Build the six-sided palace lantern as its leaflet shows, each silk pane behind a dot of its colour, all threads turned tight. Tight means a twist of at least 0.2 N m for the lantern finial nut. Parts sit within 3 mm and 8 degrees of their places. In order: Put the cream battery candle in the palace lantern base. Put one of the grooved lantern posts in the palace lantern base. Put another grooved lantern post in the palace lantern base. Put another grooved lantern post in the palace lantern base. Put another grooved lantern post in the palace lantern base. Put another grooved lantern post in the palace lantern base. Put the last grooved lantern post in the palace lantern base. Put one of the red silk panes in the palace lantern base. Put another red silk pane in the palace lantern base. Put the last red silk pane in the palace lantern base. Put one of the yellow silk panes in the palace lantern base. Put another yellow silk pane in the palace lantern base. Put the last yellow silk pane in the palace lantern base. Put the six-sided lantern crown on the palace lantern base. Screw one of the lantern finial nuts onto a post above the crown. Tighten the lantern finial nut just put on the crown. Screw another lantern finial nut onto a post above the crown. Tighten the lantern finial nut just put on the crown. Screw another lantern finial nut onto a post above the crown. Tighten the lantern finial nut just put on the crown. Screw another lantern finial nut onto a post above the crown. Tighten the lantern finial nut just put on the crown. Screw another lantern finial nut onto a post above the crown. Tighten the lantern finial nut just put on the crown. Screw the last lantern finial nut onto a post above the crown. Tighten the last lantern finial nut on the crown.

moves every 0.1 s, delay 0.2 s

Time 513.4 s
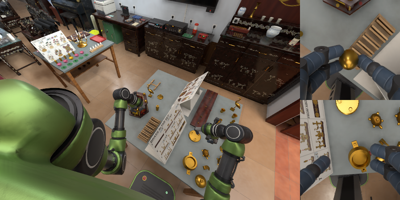C553 R580669309510599514584499445053t500464645i512535646m488534646e559658225 L478682363500599516600500503017t500517646i512483646m488484647e458658275 E528553

B517523482
B511515488
hold
hold
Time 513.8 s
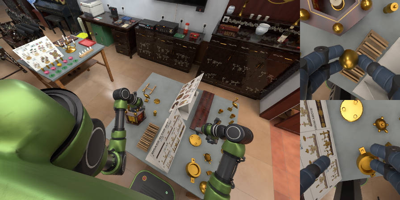C554 R580669309510599514584499445053t500464645i512535646m488534646e559658223 L478682363500599516600500503017t500517646i512483646m488484647e458658272 E528553

hold
hold
hold
hold
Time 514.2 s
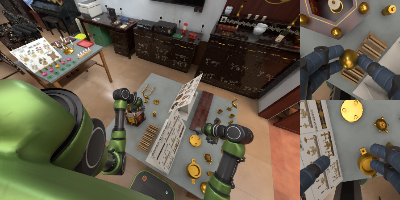C553 R579669309510599514584500445053t500464645i512535646m488534646e559658224 L478682363499599517600500503017t500517646i512483646m488484647e458659273 E528553

hold
hold
hold
hold
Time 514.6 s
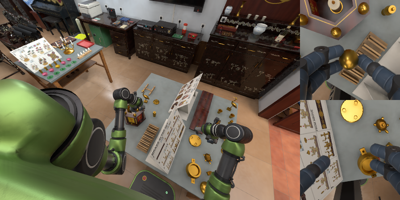C553 R579669310510599514584500445053t500464645i512535646m488534646e559658224 L478682364500599516600500503017t500517646i512483646m488484647e458659273 E528553

L496502508499493500500
L492507521498486499500
L485512537496476498500
L481516548495469497500
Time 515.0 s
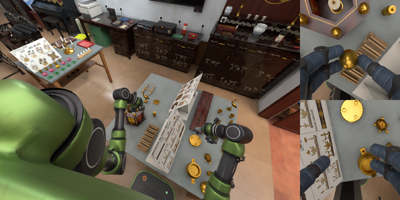C553 R579669310510599514584500445053t500464645i512535646m488534646e559658225 L477683365499599516600500507017t500517646i512483646m488484647e457658276 E528553

L477518555494464497500m500507498
L476518557495462497500
L475518558495461497500
L475519558496461497500
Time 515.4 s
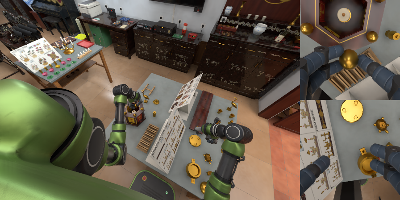C553 R579669310510599514584500445053t500464645i512535646m488534646e559658224 L472688379498600509593499538017t500517646i512483646m488484647e457657284 E528553

L476521557497462498500
L478523552498465498500
L484525537499475499500
L491525520500485499500
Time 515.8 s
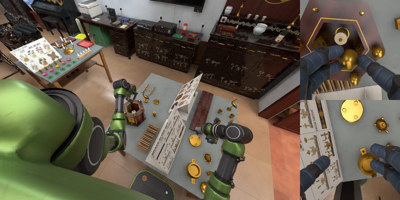C553 R579669309510599514584500445053t500464645i512535646m488534646e559658224 L463695399499600501566500575017t500517646i512483646m488484647e456652300 E528553

L497518506
hold
L500501498
Lt500494498i500505498m500505499
